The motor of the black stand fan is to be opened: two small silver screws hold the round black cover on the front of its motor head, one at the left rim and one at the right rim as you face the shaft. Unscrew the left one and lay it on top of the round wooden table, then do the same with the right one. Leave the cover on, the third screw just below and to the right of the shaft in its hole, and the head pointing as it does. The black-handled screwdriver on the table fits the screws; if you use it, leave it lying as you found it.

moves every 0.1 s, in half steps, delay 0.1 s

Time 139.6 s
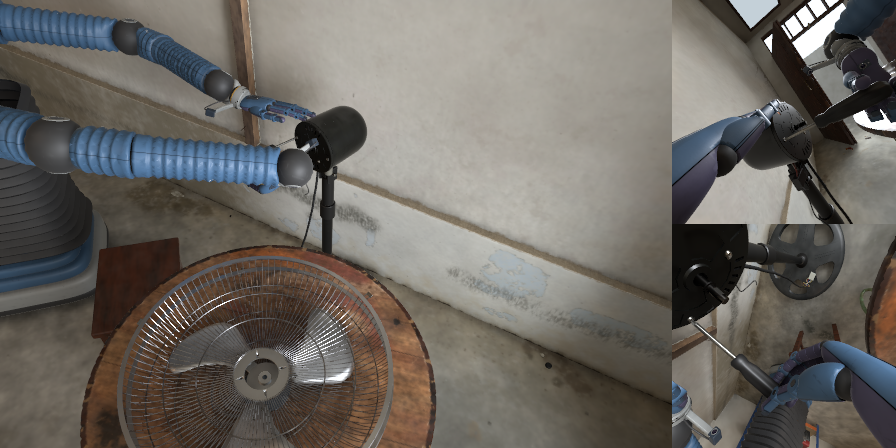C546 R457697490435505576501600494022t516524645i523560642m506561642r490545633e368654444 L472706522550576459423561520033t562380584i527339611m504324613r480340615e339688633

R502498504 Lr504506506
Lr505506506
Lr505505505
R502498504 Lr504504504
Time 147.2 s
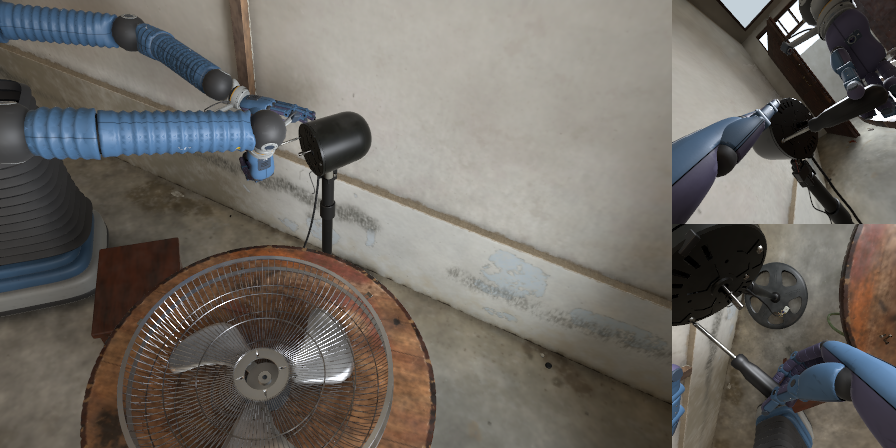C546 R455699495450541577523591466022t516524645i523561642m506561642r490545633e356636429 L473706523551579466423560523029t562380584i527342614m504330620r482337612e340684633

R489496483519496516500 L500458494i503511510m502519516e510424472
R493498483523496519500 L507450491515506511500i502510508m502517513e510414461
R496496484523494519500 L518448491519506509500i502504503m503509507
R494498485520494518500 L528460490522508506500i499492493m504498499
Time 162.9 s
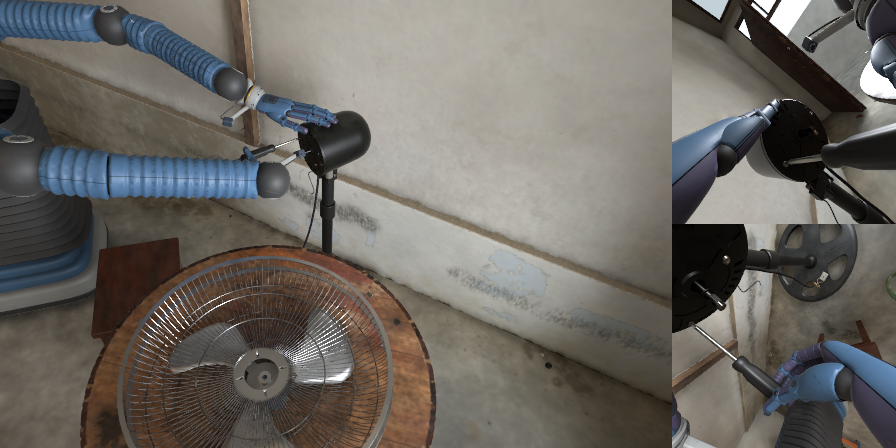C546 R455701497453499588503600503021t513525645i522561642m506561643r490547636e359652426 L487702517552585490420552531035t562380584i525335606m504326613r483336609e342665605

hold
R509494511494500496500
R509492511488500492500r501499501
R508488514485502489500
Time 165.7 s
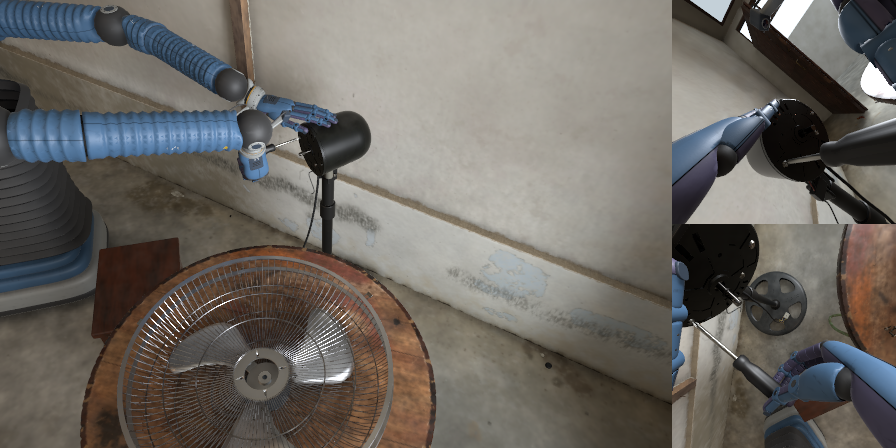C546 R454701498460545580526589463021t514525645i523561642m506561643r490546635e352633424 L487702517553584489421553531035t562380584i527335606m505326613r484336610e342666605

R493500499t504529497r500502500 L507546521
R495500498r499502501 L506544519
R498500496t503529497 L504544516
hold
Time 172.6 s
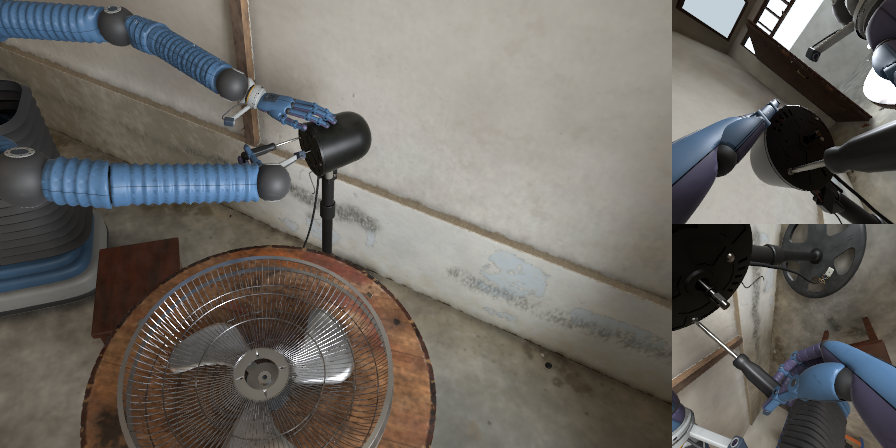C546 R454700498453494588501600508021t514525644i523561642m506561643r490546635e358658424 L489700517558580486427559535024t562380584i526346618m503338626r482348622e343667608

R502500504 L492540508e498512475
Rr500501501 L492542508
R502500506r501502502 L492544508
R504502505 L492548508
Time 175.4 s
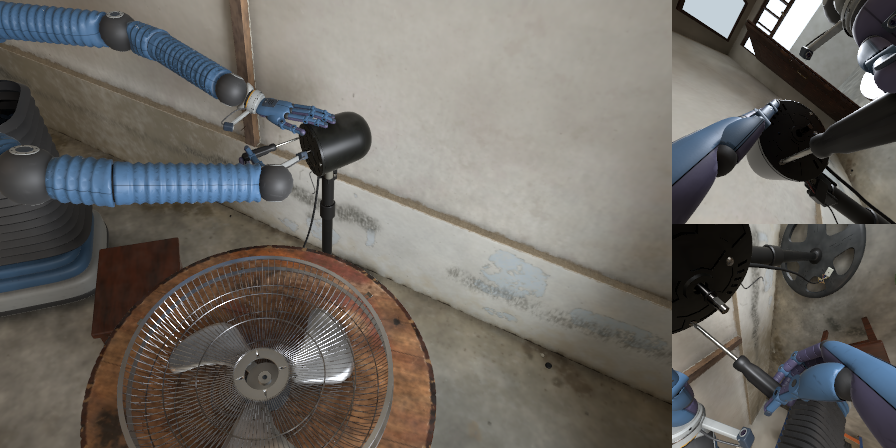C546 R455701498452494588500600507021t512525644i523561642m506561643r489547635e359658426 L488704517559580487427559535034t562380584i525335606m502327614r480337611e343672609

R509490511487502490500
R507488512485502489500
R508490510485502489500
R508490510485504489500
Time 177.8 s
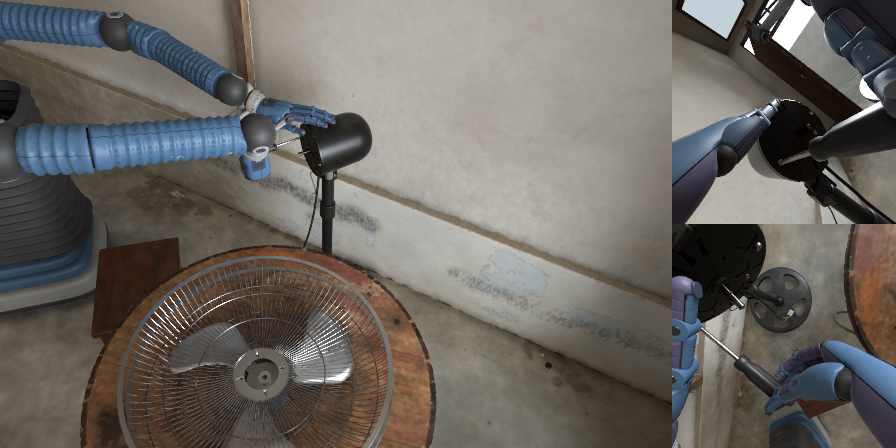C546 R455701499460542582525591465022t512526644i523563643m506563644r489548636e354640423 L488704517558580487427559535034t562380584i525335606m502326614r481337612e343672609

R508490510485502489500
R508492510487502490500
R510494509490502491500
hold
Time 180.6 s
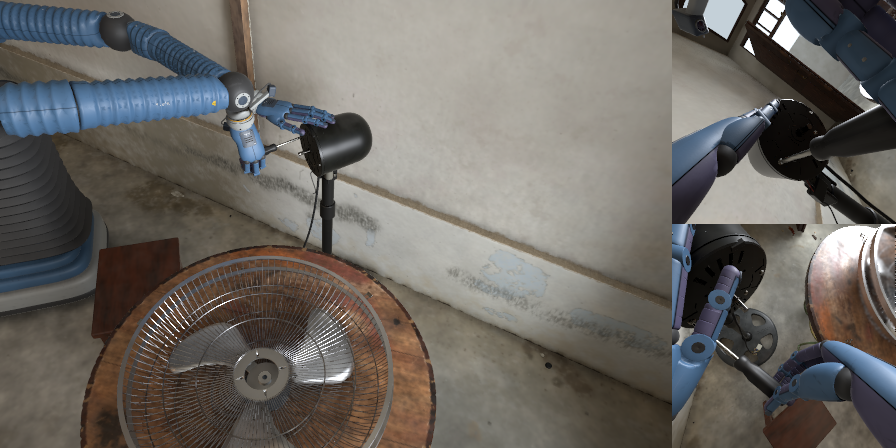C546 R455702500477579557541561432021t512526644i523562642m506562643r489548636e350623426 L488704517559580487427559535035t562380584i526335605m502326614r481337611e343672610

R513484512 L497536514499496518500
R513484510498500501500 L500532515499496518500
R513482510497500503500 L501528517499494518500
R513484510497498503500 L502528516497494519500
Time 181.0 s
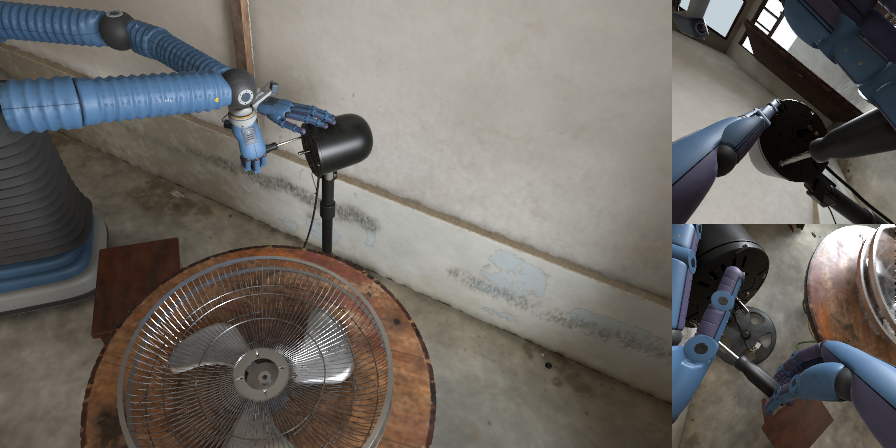C546 R456700500476579556539561431021t512526644i523562642m506562643r489548636e351622428 L488703517557581485427558535034t562380584i528336607m504327615r482338613e343671609

R513486510499498503500 L502528516497494519500
R512486508499500503500 L502526514497494519500
R510488509497500503500 L502524514499492520500
R510488509 L502522514499492520500
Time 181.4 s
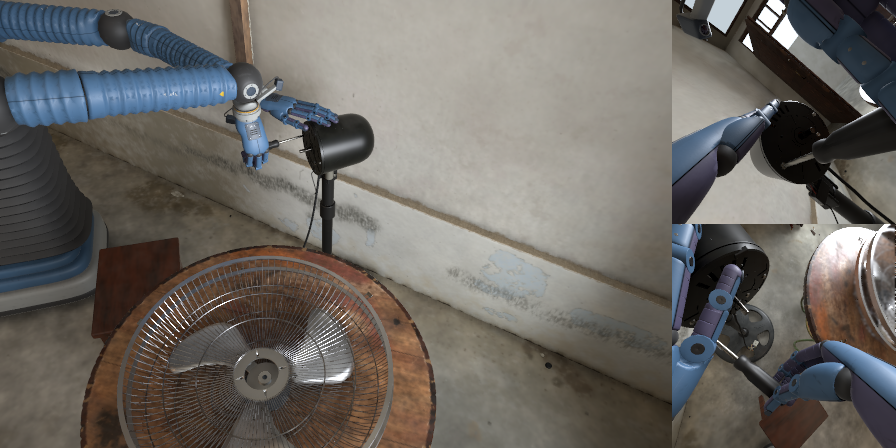C546 R457698501472579555537561430021t513526644i523562642m506562643r489547636e352621432 L489701518554582483425557534031t562380584i527339610m504330618r482342616e343670608

R509488507498500501500 L503522514499494520500
R509488507499500503500 L503520514499494520500
R504492505r500500501 L503516512
R501496502498500501500 L501512508
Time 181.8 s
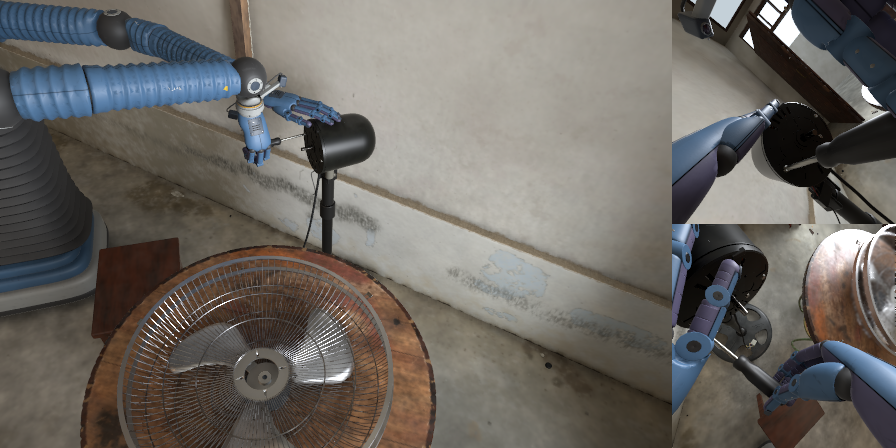C546 R458695502471579553536561429021t513526644i523562642m506562643r490547635e354620435 L490700519552583481424556533027t562380584i527342614m504334622r482345620e342669606

Re507514501 L499506507
R498498501r500500499 L499504507
R497498499 L501500508502494516500
R495500498r500500498 L499498509m496510507r500510507
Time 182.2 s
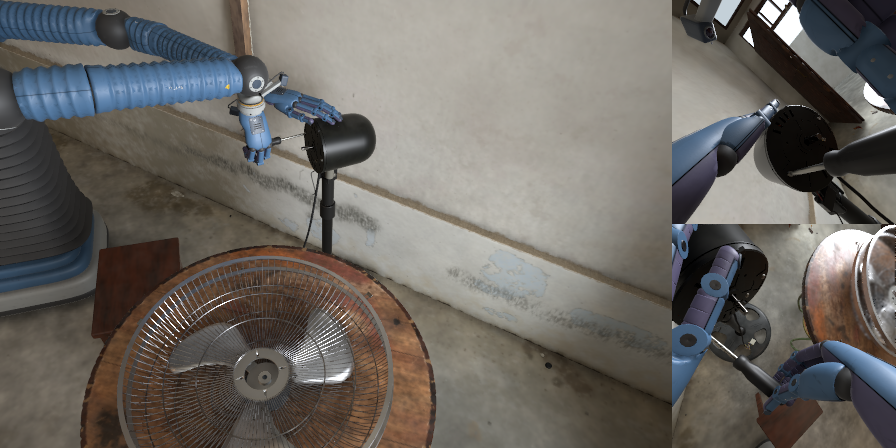C546 R458695502470580553536561429021t514526644i523562642m506562643r490547636e354621434 L491697519551584481423555532021t562380584i527348620m504340627r482352625e342667603

R491500495 L498496510m497509507r499509506
R487498495 L497496508i498506505m497509506r498508505
R485496495 L497494508i499506505m498509506r499508505
R485496495 L495494509i499505504r499506504
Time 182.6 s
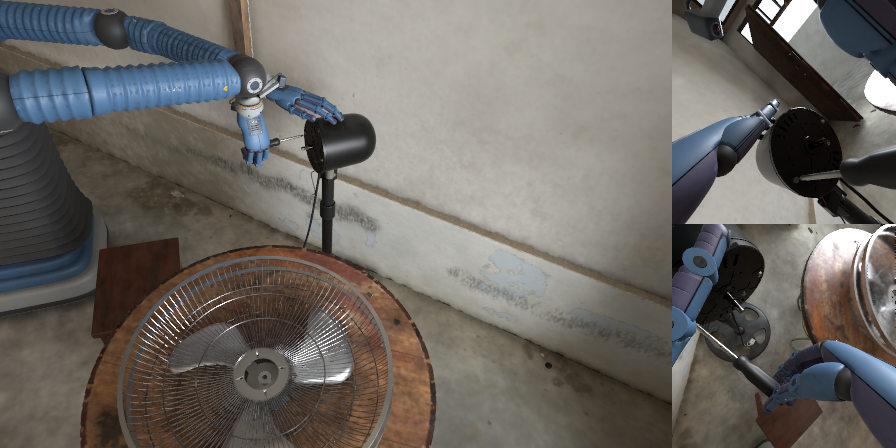C546 R456695500470580553536561429021t514526644i523562642m506562643r490547634e353621432 L492695519549585482421552532016t562380584i527353625m503346632r483358629e342666601

L493498509i499505504r500504502
R496500500 Li499505504m498505503r500502501
Li498506504r501501500
Li498507504r501500500
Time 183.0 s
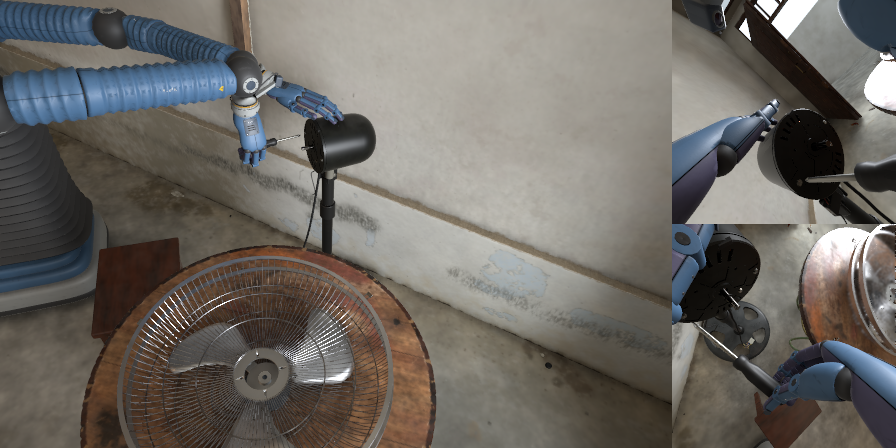C546 R455695500470580553536560429021t514526644i523562642m506562643r490547634e351620430 L492694519548586483420551532013t562380584i527356627m503349634r482361631e342665599

Li498507505m498505503
hold
Lr499504503
R496498500 Lm498506503
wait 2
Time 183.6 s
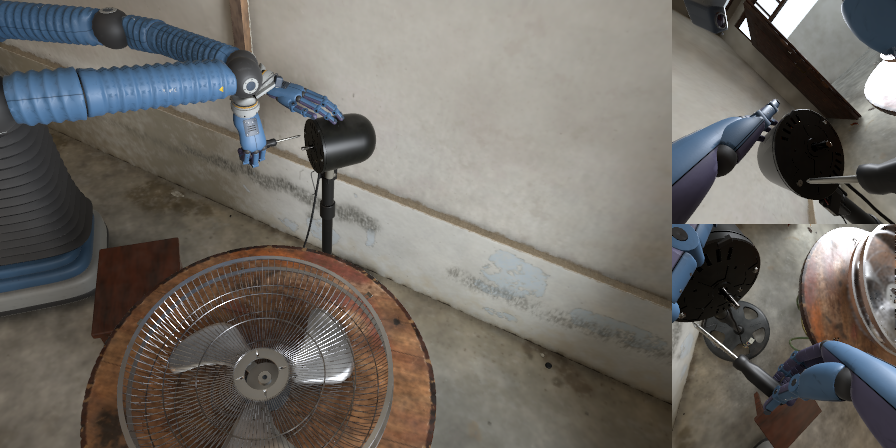C546 R455695499470580553536561429021t514526644i523562642m506562643r490547634e351620430 L492693519547586482420551532012t562380584i527357628m503349634r482362632e342664599

Li497507504m499505503
hold
Lm499504503
R489498494 L494502507r500504502
R472498479 L495498509m500504503
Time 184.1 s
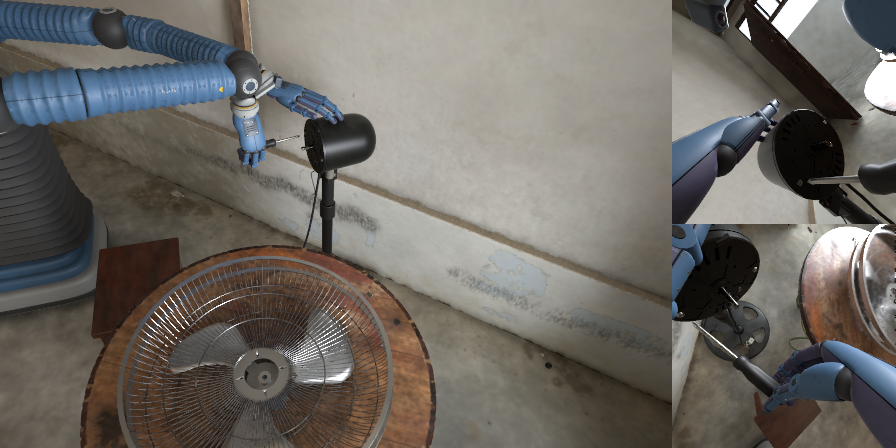C546 R454695499470580553536561429021t514526644i523562642m506562643r490547634e351620430 L492693519548586482420551532012t562380584i526357628m502349634r482362632e342665599

R452496457 L493490509i498506504
R435494438497504497500 L493482509
R433498422488510496500 L494476511i498504503m499503502r499501500
R442502411481516495500 L494472511501500502500i501503502m498501501
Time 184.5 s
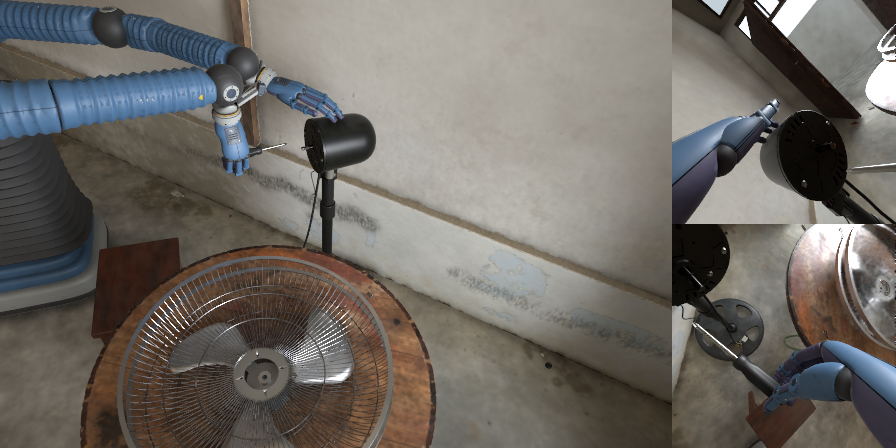C546 R444695489473581552535559427021t514526644i523562642m506562643r490547634e343620419 L492691520547587483419550531008t562380584i525362631m503353637r482366634e342664599

R451506408474520494500 L493474516501502502500i502501501
R456508408471522493500 L495480519500504500500
R458508409469524493500e466506464 L497484523
R460510408469524493500 L497488525498504501500
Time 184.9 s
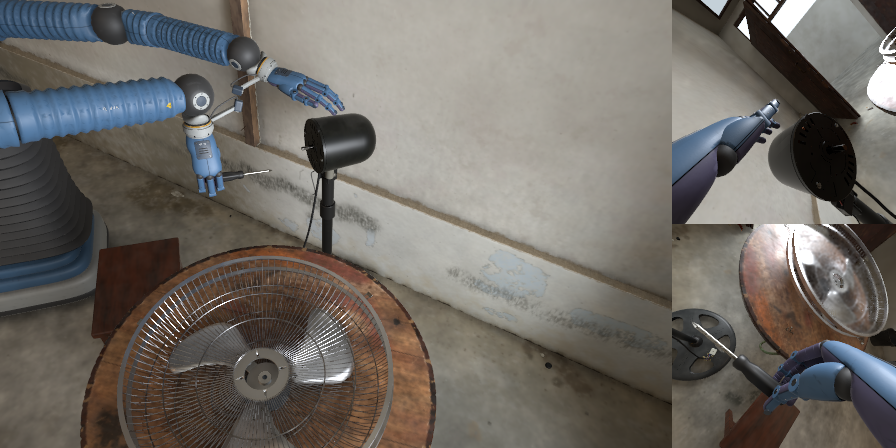C546 R435698469484590539526542413021t514526644i523562642m506562643r490547634e331619407 L493687523546587483419549533007t562380584i526364633m501353637r481365633e342662600

R460510408469524493500 L497490523e499502492
R458508409471524493500 L496490528500504500500
R458508409470524491500 L496490528502506499500
R460510408468524491500 L497494529
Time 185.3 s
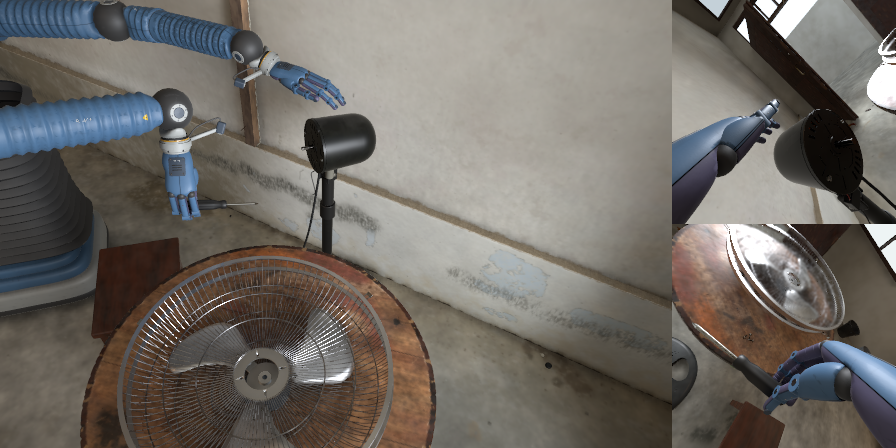C546 R427701448495597522511522403021t514526644i523562642m506562643r490547634e322621398 L493685528545587481420549535007t562380584i526364633m501354637r481365633e342661604

R463520409469522493500 L496496528500504500500
R468534412474520495500 L496496528497504499500
R477556423481514497500 L498496527498504501500
R487578438490508498500 L499496529500504500500
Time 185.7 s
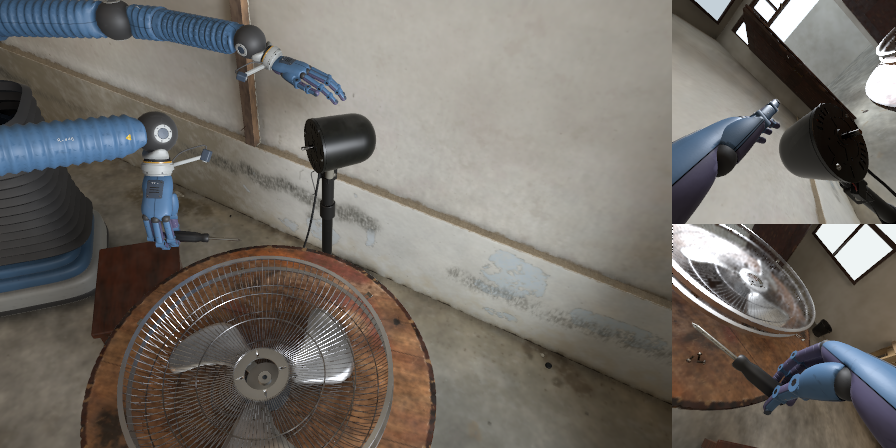C546 R420707428502600503496503400021t514526644i523562642m506562643r490547634e315624391 L494685533545587479422549538007t562380584i526364633m501354637r481365633e342662608

R494588455 L497494525500504500500e500502489
R499584466 L497496525500504500500e498500490
R500568478 L495492519500504500500e498502484
R499550487 L493494516e501508480
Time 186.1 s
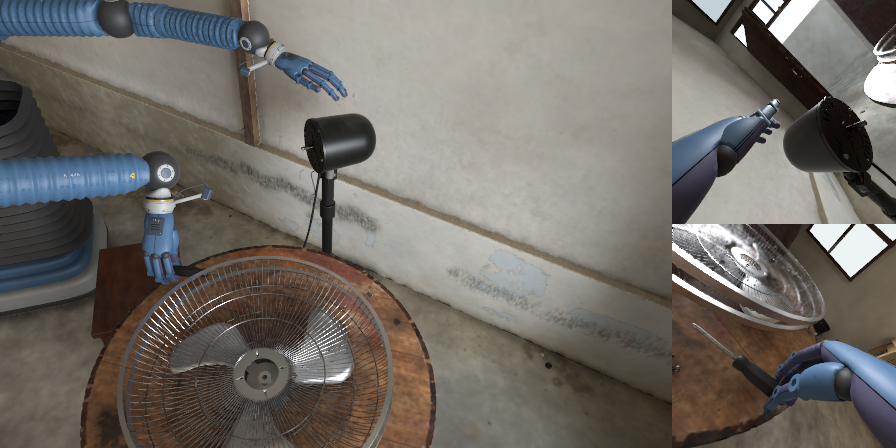C546 R420726419502600501494501400021t514526644i523562642m506562643r490547634e314632388 L495684538544587478423549540007t562380584i526364633m501354637r481365633e343661611

R498530494 L494496511e500508478
hold
hold
R498494501 L492494501
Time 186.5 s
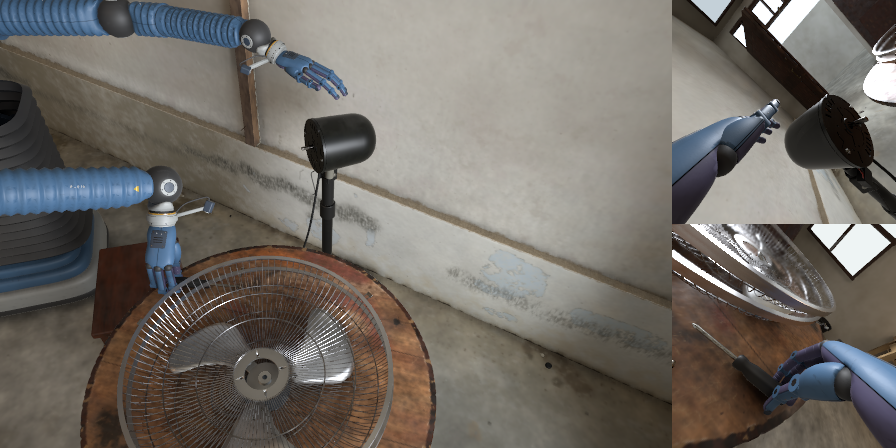C546 R420732417502600500494501400021t514526644i523562642m506562643r490547634e316634388 L495685539543587478423549541007t562380584i526364633m501354637r481365633e343661612

hold
hold
R498494501
R498492501
R498490501 L492492501
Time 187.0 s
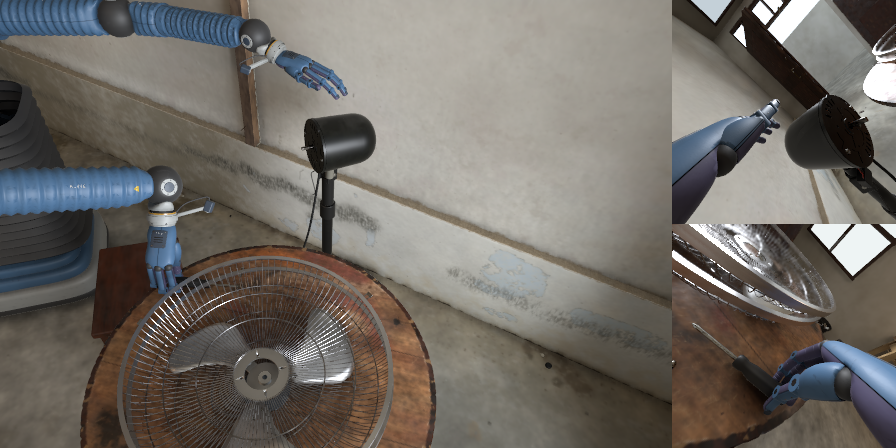C546 R420732417502600500494501400021t514526644i523562642m506562643r490547634e316634388 L495685539543587478423549541007t562380584i526364633m501354637r481365633e343661612

R497490499
L493494503
hold
hold
hold
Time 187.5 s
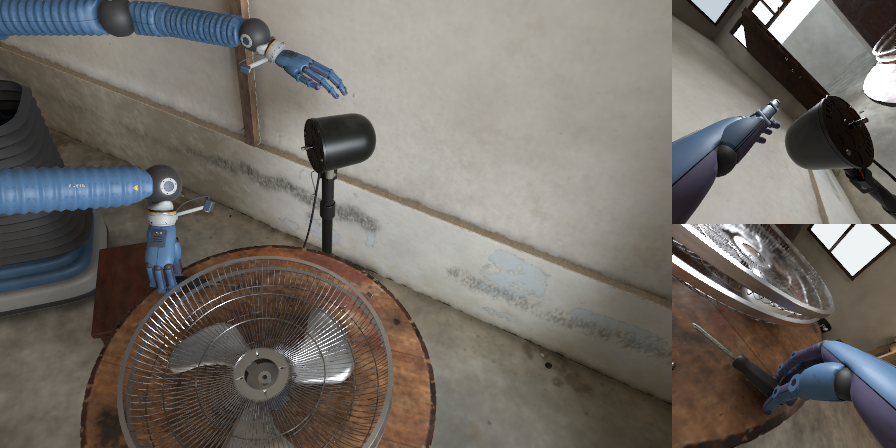C546 R420731417503600500494501400021t514526644i523562642m506562643r490547634e316634388 L495684539543587478423549541007t562380584i526364633m501354637r481365633e342661612

R498498501
R498502501
R496504502
R496504502
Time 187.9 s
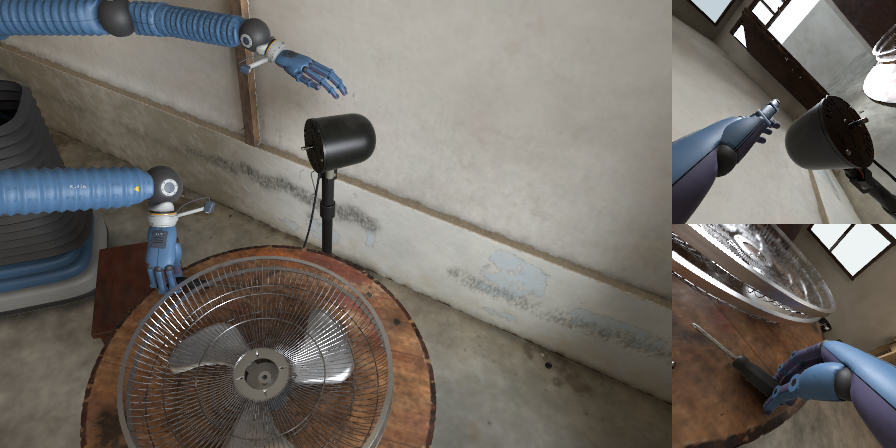C546 R420732417502600500494501400021t514526644i523562642m506562643r490547634e316634388 L495684539543587478423549541007t562380584i526364633m501354637r481365633e342661612

R498504501
R498504501
R496494502r500499501
Rr500499502
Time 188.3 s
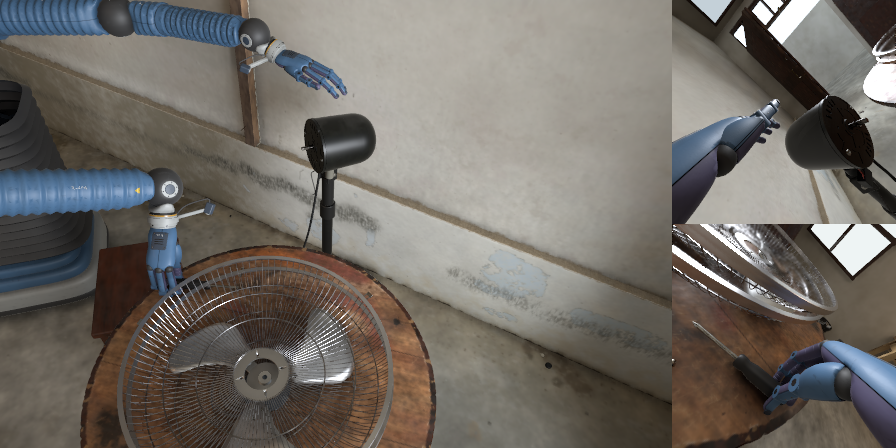C546 R420733417503600500494500400021t514526644i523562642m506562643r490547634e316634388 L495684539543587478423549541007t562380584i526364633m501354637r481365633e342661612

Rr501497501
Rr501498501
hold
hold
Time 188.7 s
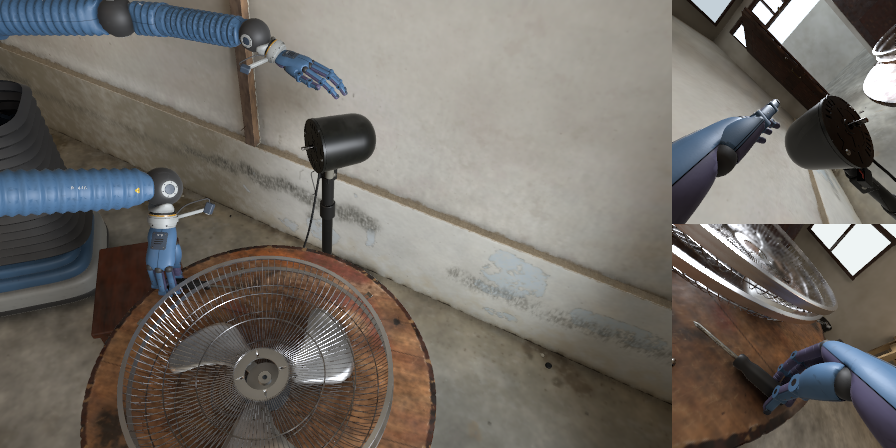C546 R420733417502600500494501400021t514526644i523562642m506562643r490546636e316635388 L495684539543587478423549541007t562380584i526364633m501354637r481365633e343661612

R498496501t502523498i498485494m500491496r500500499
Rt501508500i499494498m500496499
Rt500499500i500501500m500501500r500501500
hold
Rt500499500m500501500r500501501
Ri500500499m500501500r500502500
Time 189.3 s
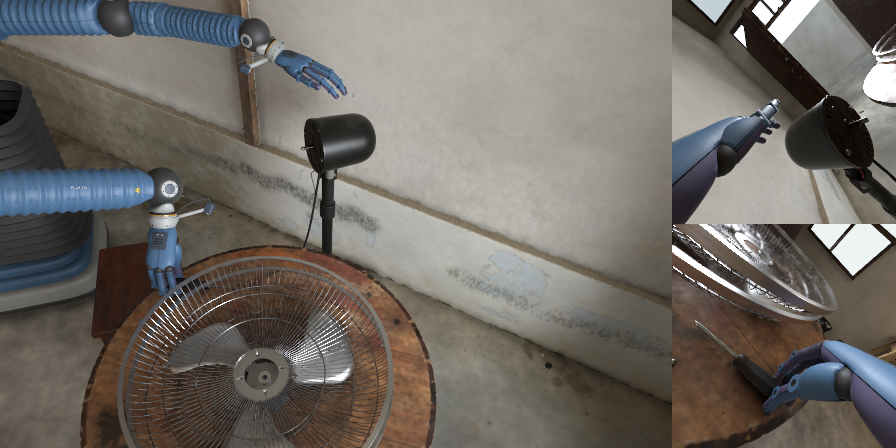C546 R420733417503600500494501400025t514524644i523564643m506563643r490546636e316634388 L495684539543587478423549541007t562380584i526364633m501354637r481365633e342661612

Rt500498500i500502500m500503500r500504500
Rt500492500i500506500m500506500r500510500
Rt500486500i499510500m500510499r500517501
Rt500485499i499507500m500511499r500518501
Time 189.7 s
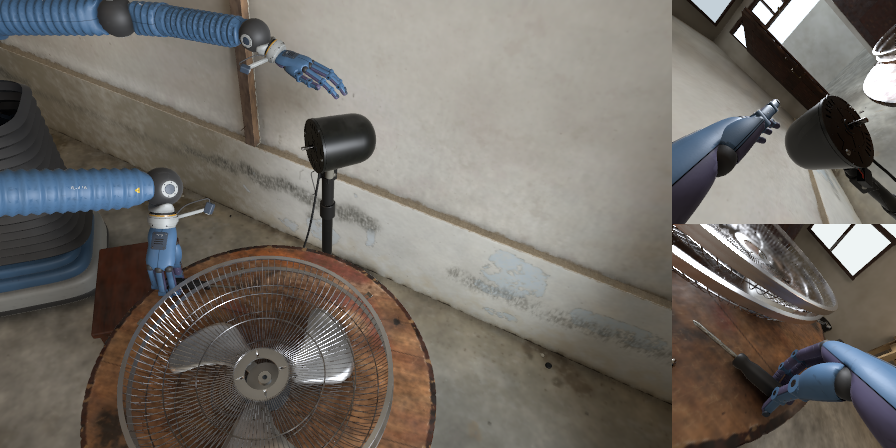C546 R420733417503600500494501400030t514522644i523567643m506566643r490551636e316634388 L495684539543587478423549541007t562380584i526364633m501354637r481365633e343661612

Rt501488499i500502500
Rt501493499i500498500m500499500r499509501
R498494501m500496500
Rt500507502i500496499m500499500
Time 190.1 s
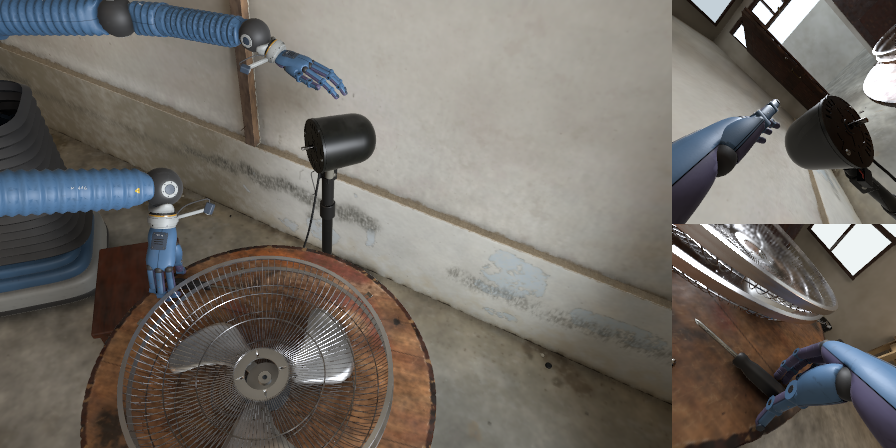C546 R420733417503600500494501400053t515506644i523572643m506576642r490569637e316635388 L495684539543587478423549541007t562380584i526364633m501354637r481365633e342661612

Rt500521502i499490497m500498499
Rt501533502i499485496m500495498
Rt501529500i499487496m500493498
Rt500488498i501508502m500500501
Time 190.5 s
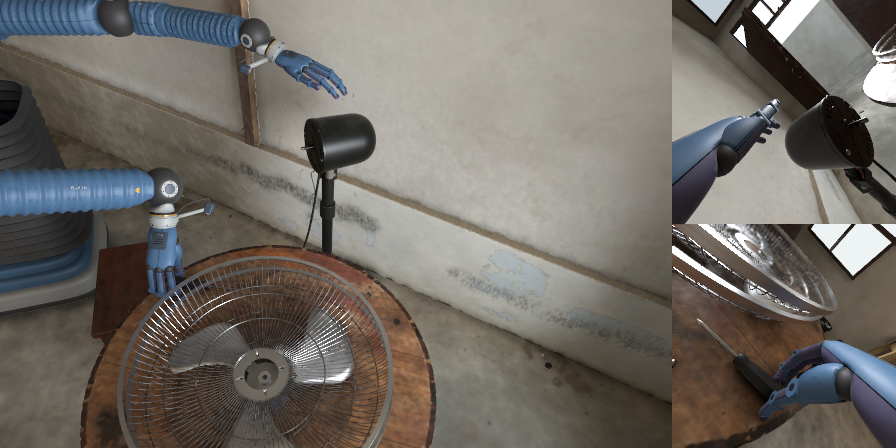C546 R420733417503600500494501400030t515522646i522563640m506571641r489572638e316634388 L495684539543587478423549541007t562380584i526364633m501354637r481365633e342661612

Rt501482497i500509502
Rt501480497i500510502
Rt500488497i500503500
Rt500493498i500499500
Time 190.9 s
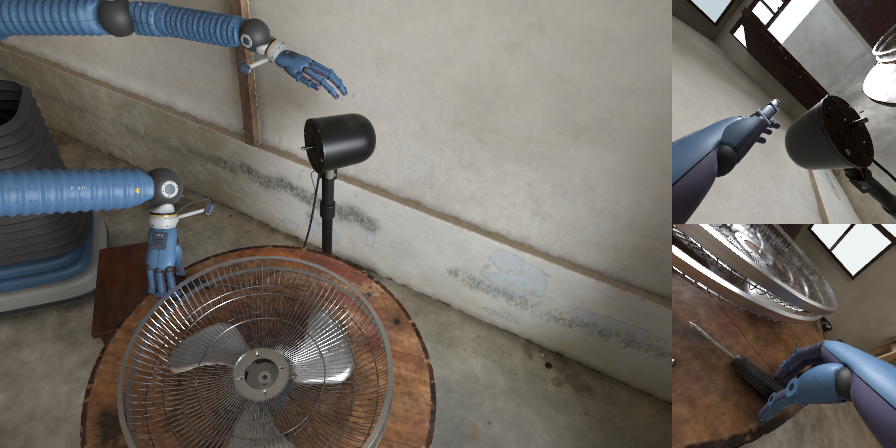C546 R420733417503600501494501400046t515510644i523572642m506571642r489572638e316635388 L495684539543587478423549541007t562380584i526364633m501354637r481365633e343661612

hold
Rt500500499
Rt499503500
Rt499503500
hold
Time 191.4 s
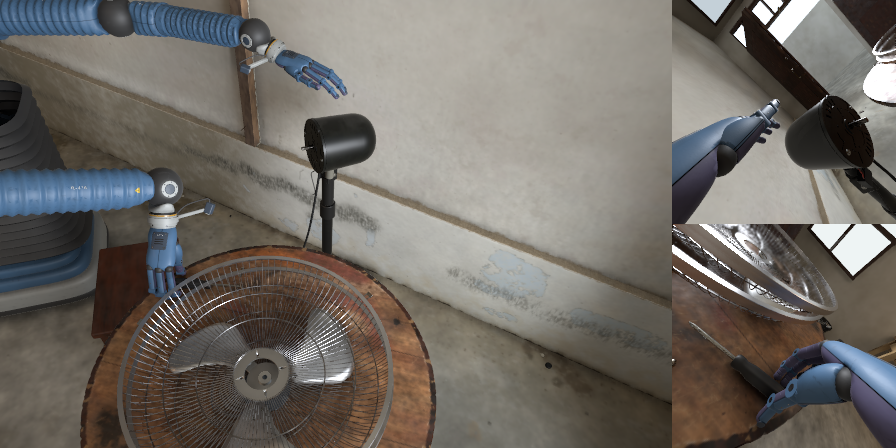C546 R420733417503600500494501400046t515511644i523572642m506571642r489572638e316634388 L495684539543587478423549541007t562380584i526364633m501354637r481365633e342661612

R498484501
R498472501
R496462502
R496458500
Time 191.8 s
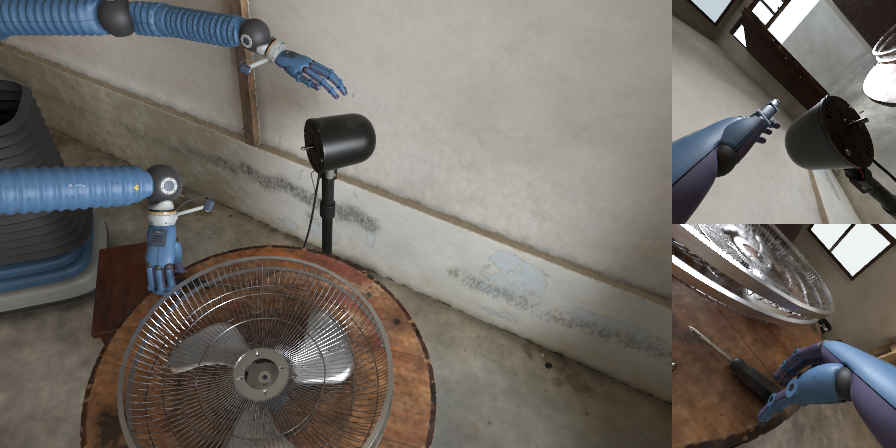C546 R420730417503600500494501400045t515512644i523572642m506571642r489572638e316634388 L495684539543587478423549541007t562380584i526364633m501354637r481365633e342661612

R497470499
R498486501
hold
hold
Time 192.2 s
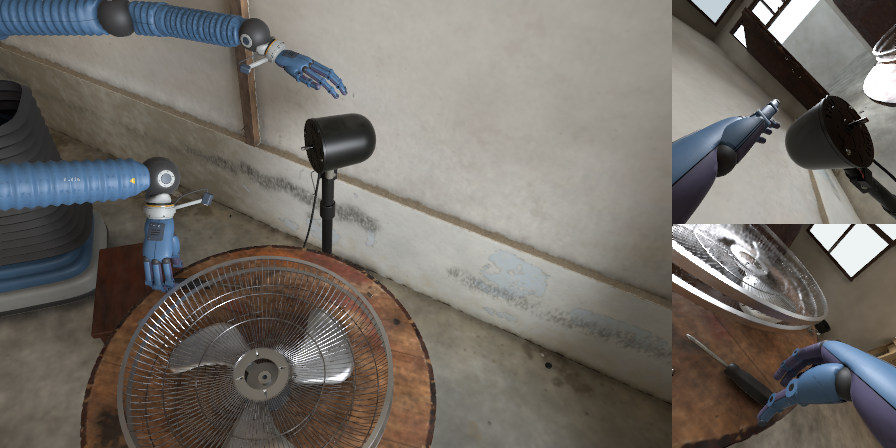C546 R420726417503600500494501400045t515512644i523572642m506571642r489572638e314633387 L495684539543587478423549541007t562380584i526364633m501354637r481365633e342661612

L492494501
hold
hold
Rt500499500i500501500
Rt500492500i501510501m500505501r500495498
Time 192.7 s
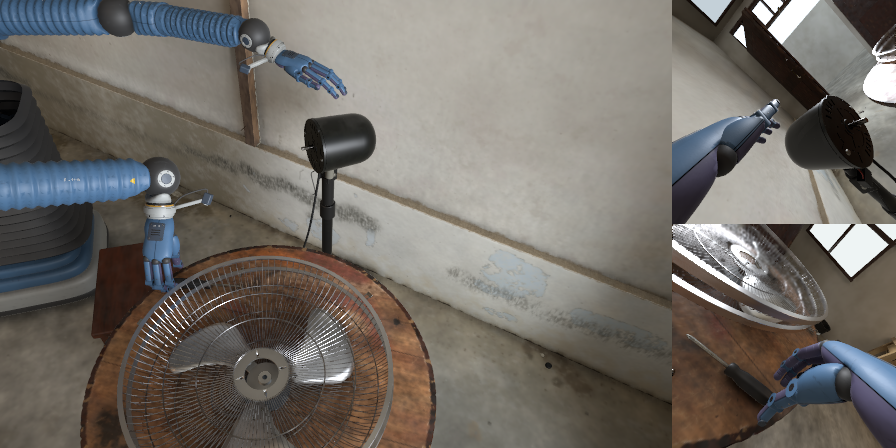C546 R420726417503600500494501400045t515512644i523572642m506571642r489572638e314633387 L495684539543587478423549541007t562380584i526364633m501354637r481365633e342661612

Rt500481500i501524502m500518502r500480486
Rt500468496i501533500m500531501r501460458
Rt501472495i500529498m500532499r502466442
Rt501481496m500522498
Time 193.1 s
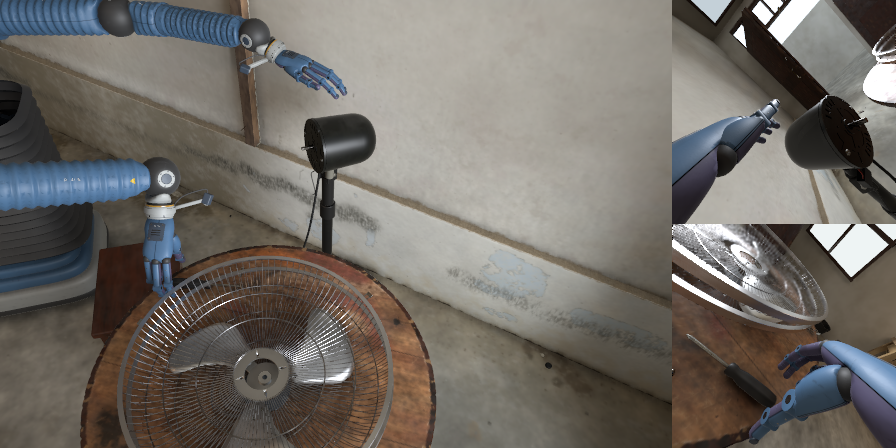C546 R420726417503600500494501400095t515488643i524600644m506595644r490539609e314633387 L495684539543587478423549541007t562380584i526364633m501354637r481365633e342661612

Rt500490497r501497478
Ri500501500r501500492
Rr500501494
hold
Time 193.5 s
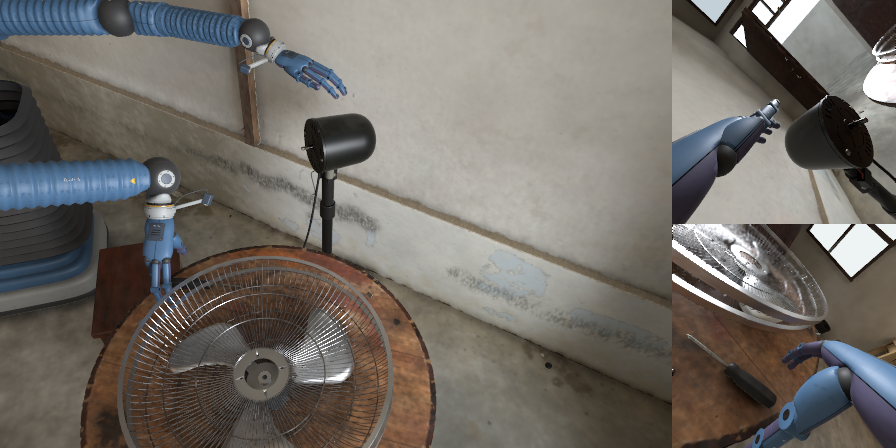C546 R420726417503600500494501400116t515474639i524611642m506611642r491530573e314633387 L495684539543587478423549541007t562380584i526364633m501354637r481365633e342661612

R498494501498500496500t500505502i500496500m500497500
R498494501498500490500t500509502i500493500m500493500
R497496499499500481500t500511502i500490500m500490500
R497496499499498472500t500510502i500490500m500489500
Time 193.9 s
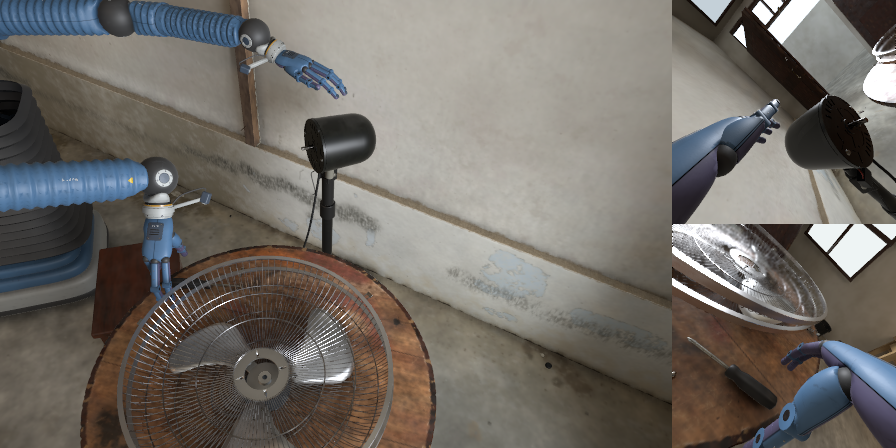C546 R420726417507600499494500400111t515480641i524605642m506606642r491531570e313634387 L495684539543587478423549541007t562380584i526364633m501354637r481365633e342661612

R497496499500498468500t500508502i500490500m500489500
R497496499499500466500t500511500i500490500m500489500
R497496499499500466500i500489500m500489500
R498496501498498464500i500489500m500490500
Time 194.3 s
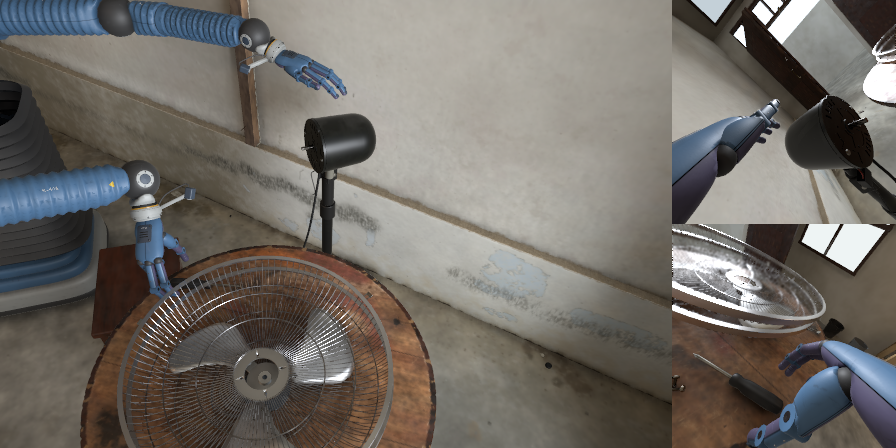C546 R422726417530595499495500400084t515493642i524592642m506592642r491531570e305643379 L495684539543587478423549541007t562380584i526364633m501354637r481365633e342661612

R497498499498498464500t500505501i500489500m500490500
R497500499499500466500t500506499i500489500m500489500
R500500500499500466500t500509499i500489500m500489500
R500500500498498464500t500506500i500489500m500489500e461638490
